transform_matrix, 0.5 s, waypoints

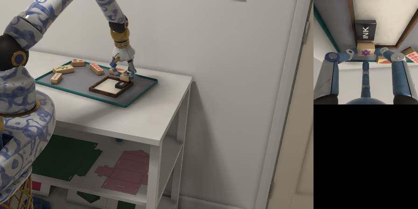R 628 -198 841, 35 -7 -94, 62 77 18, 40, tips 0 -30 147, 26 16 147, -20 12 145. Base. Camera -1056 -677 1562, 88 18 -44, 23 -97 7
matrix: -0.705 0.618 0.348 0.628 0.639 0.767 -0.067 -0.198 -0.308 0.175 -0.935 0.841; gripper: 0.040; thumb: 0.000 -0.030 0.147; index: 0.026 0.016 0.147; middle: -0.020 0.012 0.145
base: 0.000 0.000 0.000

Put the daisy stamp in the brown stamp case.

matrix: -0.698 0.629 0.341 0.626 0.649 0.758 -0.069 -0.198 -0.302 0.173 -0.938 0.828; gripper: 0.025; thumb: 0.000 -0.025 0.146; index: 0.021 0.009 0.145
